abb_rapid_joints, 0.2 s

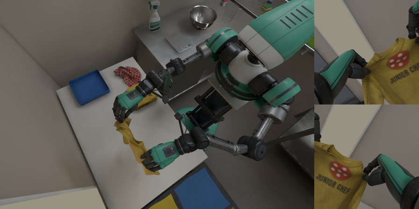R joints 70 9 -27 74 14 -60 25, 730 -84 1300, 60 14 -78, 79 5 62, 0, tips 15 36 124, 21 50 126, 8 50 127, -13 47 122, -28 49 110. L joints 78 24 -47 76 30 -54 37, 727 102 1291, 59 -18 -78, -79 5 -61, 0, tips 14 -41 125, 21 -52 126, 2 -47 125, -13 -47 122, -28 -49 110. Torso joints 346. Base. Camera 750 169 1916, -27 -34 -90, -84 55 5
T_ROB_R: MoveAbsJ [70.4,8.8,-27.3,73.6,13.9,-60.2,24.6], vmax, fine, tool0;
T_ROB_R: g_MoveTo 0.0;
T_ROB_R: Set_thumb [15.1,35.7,124.4];
T_ROB_R: Set_index [21.1,50.0,125.5];
T_ROB_R: Set_middle [8.3,49.7,126.6];
T_ROB_R: Set_ring [-12.5,47.4,122.1];
T_ROB_R: Set_little [-27.7,48.9,109.6];
T_ROB_L: MoveAbsJ [77.7,24.0,-46.8,75.7,29.5,-53.7,37.4], vmax, fine, tool0;
T_ROB_L: g_MoveTo 0.0;
T_ROB_L: Set_thumb [14.2,-41.0,124.7];
T_ROB_L: Set_index [21.0,-51.8,126.1];
T_ROB_L: Set_middle [2.2,-46.9,125.4];
T_ROB_L: Set_ring [-12.7,-47.1,121.8];
T_ROB_L: Set_little [-27.8,-49.2,109.5];
Set_torso [346.2];
Set_base [0.0,0.0,0.0];

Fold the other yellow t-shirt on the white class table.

T_ROB_R: MoveAbsJ [70.7,8.6,-27.3,72.5,13.9,-59.6,24.4], vmax, fine, tool0;
T_ROB_R: g_MoveTo 0.5;
T_ROB_R: Set_thumb [19.3,68.5,109.3];
T_ROB_R: Set_index [18.9,29.4,115.4];
T_ROB_R: Set_middle [5.2,38.4,120.0];
T_ROB_R: Set_ring [-12.5,47.8,122.0];
T_ROB_L: MoveAbsJ [77.8,23.6,-46.8,74.8,29.4,-53.2,37.2], vmax, fine, tool0;
T_ROB_L: g_MoveTo 0.2;
T_ROB_L: Set_thumb [19.5,-74.2,107.9];
T_ROB_L: Set_index [19.1,-30.1,116.0];
T_ROB_L: Set_middle [5.5,-37.3,120.0];
T_ROB_L: Set_little [-27.8,-49.1,109.5];
Set_base [-1.5,-0.2,0.0];
